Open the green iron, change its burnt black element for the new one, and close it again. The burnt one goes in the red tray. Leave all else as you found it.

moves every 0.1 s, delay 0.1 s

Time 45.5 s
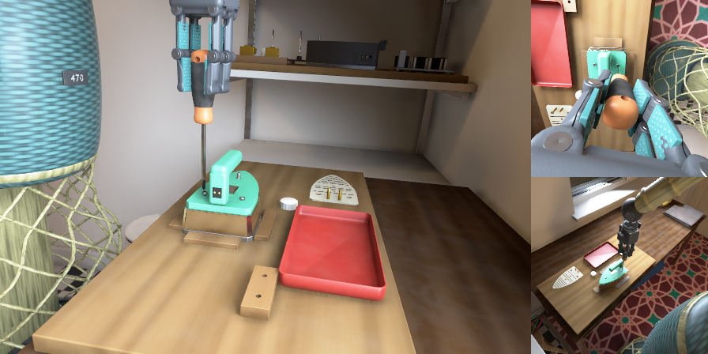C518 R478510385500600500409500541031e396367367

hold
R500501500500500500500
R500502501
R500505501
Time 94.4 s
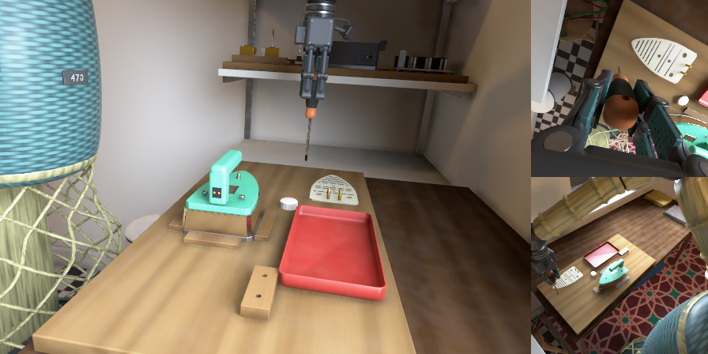C518 R527519463500600500494500400031e455402384

R502517505500504500505
R500512499
R498507499
R491502501
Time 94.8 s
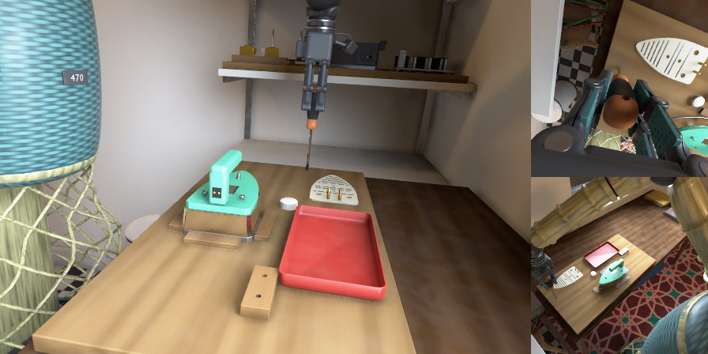C518 R529525465500600500487500401031e458404391

R482503503
R471506504e492492498
R463510504e491491499
R456518504e490490505
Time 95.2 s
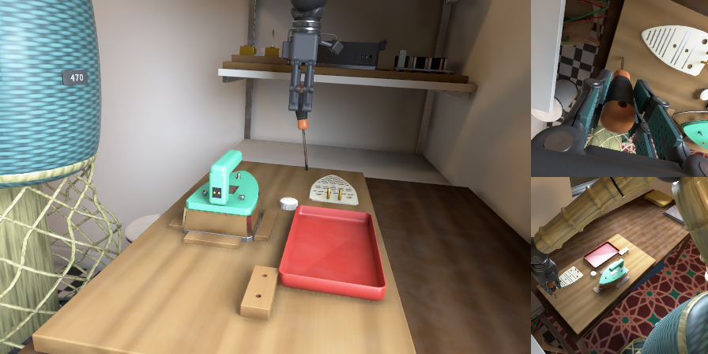C518 R519526467501600500487500401031e455401391

R453526504e492491511
R456533505e496495517
R460538504e500500520
R467541503e505505521
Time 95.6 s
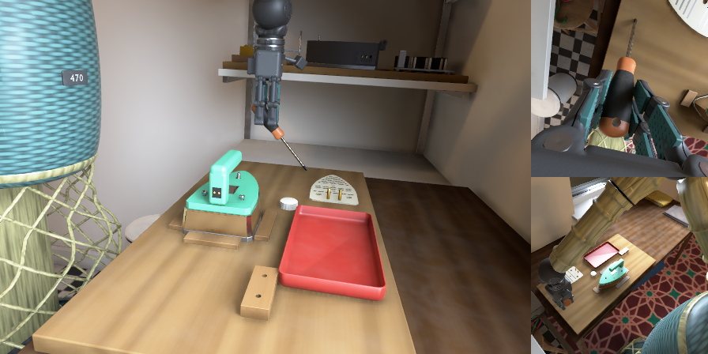C518 R500537469501600500487500401031e451396396

R472541503e508509524
R479540502e509512524
R486536501e513516515
R492527501e516518502
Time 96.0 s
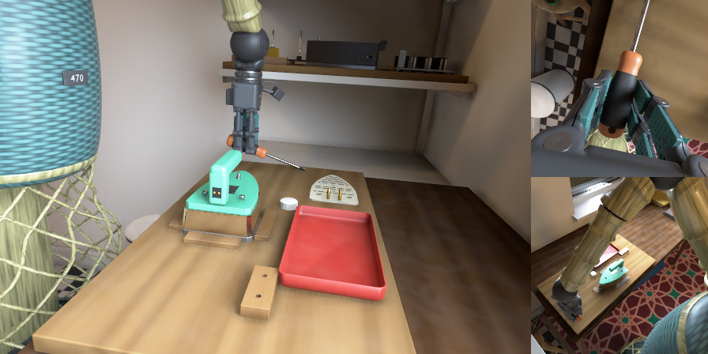C518 R490555470500600500487500401031e453400407

R495518500e513514498
R498510500e507508498
Re503504497
hold
